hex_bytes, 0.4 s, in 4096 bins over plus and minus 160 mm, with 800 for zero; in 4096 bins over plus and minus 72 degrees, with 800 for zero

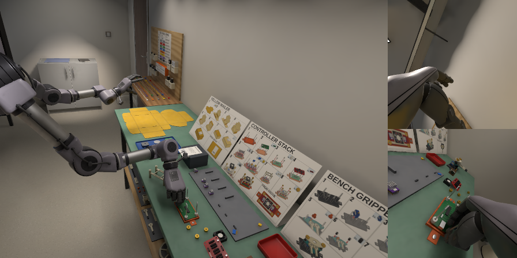R -18 695 728, -1 100 0, 42 0 -91, 17, tips 15 31 125, 22 63 125, 5 62 125, -11 40 66, -27 38 59. L -343 438 1495, 62 23 75, -35 94 0, 96, tips 15 12 123, 26 -105 124, 5 -106 125, -16 -106 122, -40 -102 103. Base. Camera 727, 3 44 90, 100 -7 0

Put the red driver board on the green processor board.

7F77FB678800800800D30800800800800800800800800800800800800800800800800800800800800800000800800800800800800800800800800800800800800800800800800
